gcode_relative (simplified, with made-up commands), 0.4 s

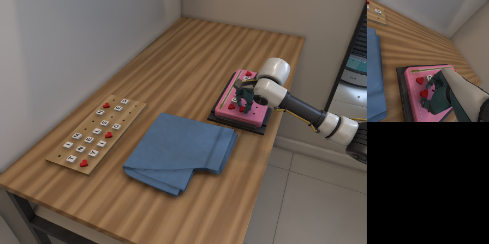R 511 -655 58, 0 -1 -100, 49 -87 1, 15, tips 15 26 124, 15 68 125, 7 45 63, -10 42 56, -22 42 51. Base. Camera 586 209 710, 12 -75 -65, -99 -16 0

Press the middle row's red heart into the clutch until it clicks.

G91 G1 X0.7 Y-0.3 Z6.7 A0.0 B0.0 C0.0 S16.8
M100 (thumb) -0.1 -1.2 0.0
M100 (index) 0.0 1.0 0.5
M100 (middle) 0.0 -1.7 7.9
M100 (ring) 0.3 -1.6 8.5
M100 (little) -0.3 -1.7 5.6
